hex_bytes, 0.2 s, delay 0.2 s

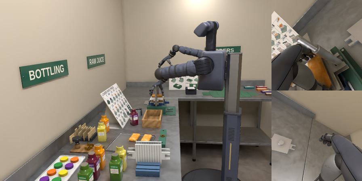R 296 247 2174, 0 100 0, -90 0 44, 96, tips 15 -24 116, 21 118 117, 4 118 118, -13 119 114, -27 114 95. L 175 451 1890, -1 100 -7, 98 0 -19, 94, tips 15 8 124, 21 -102 125, 4 -100 126, -12 -101 122, -28 -97 106. Base. Camera 1414, -1 21 98, 100 5 0

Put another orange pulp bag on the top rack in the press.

8008008008008008000008008008008008008008008008008008008008008008008008008008008008000007FF8227F38017CE7ED7FF7D17FF8007DB7FD8037E27F1800800800
